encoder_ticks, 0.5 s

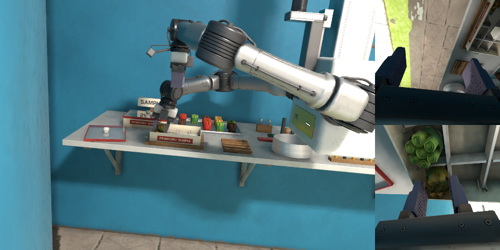R joints 84 47 -92 97 76 -77 143, 585 -257 61, 21 0 -98, -98 1 -21, 38. L joints 109 4 -89 77 108 -96 74, 513 -71 286, 0 0 -100, 0 -100 0, 94. Torso joints 278. Base. Camera 443 997 407, 2 -97 -24, -100 -4 8
3007,2579,997,3146,2910,1177,3670,38,3283,2097,1033,2929,3272,956,2892,94,278,0,0,2048

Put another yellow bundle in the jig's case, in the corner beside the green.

3007,2579,997,3146,2910,1178,3664,50,3283,2097,1033,2929,3272,956,2892,94,278,0,0,2048
